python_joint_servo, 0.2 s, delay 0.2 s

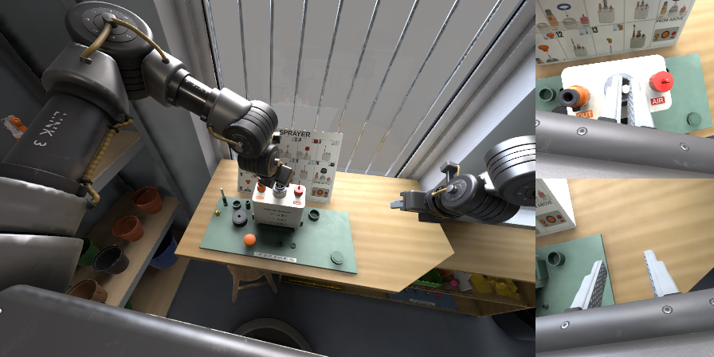R joints 113 51 -120 132 -64 -28 -15, 507 -321 233, 51 1 -86, 2 -100 0, 48. L joints 112 11 -117 117 -56 -24 -7, 543 48 241, 52 -20 -83, -35 -94 0, 9. Torso joints 790. Base. Camera 129 14 685, 67 12 -73, 18 -98 0
right.servo_j([1.969, 0.898, -2.099, 2.308, -1.118, -0.482, -0.265])
right.gripper.move(0.048)
left.servo_j([1.949, 0.189, -2.048, 2.050, -0.977, -0.427, -0.131])
left.gripper.move(0.009)
torso.move(0.790)
base.move(0.000, 0.000, 0.000)

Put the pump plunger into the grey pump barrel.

left.servo_j([1.934, 0.187, -2.053, 2.047, -0.973, -0.441, -0.134])
left.gripper.move(0.023)
